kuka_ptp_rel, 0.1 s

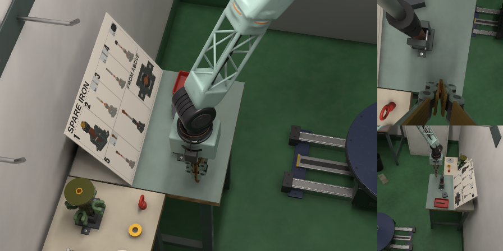R joints -36 62 91 0 26 127, 714 504 77, 1 1 -100, -100 1 -1, 2. Torso joints 239. Camera 502 1275 1675, 14 -49 -86, -98 -21 -4

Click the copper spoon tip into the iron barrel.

PTP_REL {A1 0.01, A2 -1.64, A3 0.43, A4 0.00, A5 1.20, A6 -0.01}
GRIP(0.4)
